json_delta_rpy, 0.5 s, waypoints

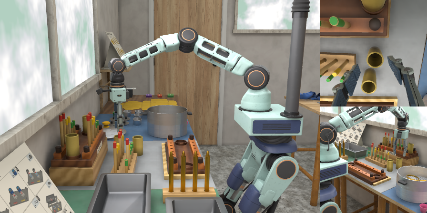R 658 -9 134, 0 0 -100, 27 -96 0, 70. Base. Camera 490 1442 541, -2 -98 -21, -100 2 0

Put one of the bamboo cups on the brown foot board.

{"arm": {"position": {"x": 3.8, "y": -3.6, "z": -51.5}, "rotation": {"roll": 0.0, "pitch": -0.2, "yaw": 0.0}}, "base": {"forward": 0.1, "left": 0.0, "turn_left": 0.0}}
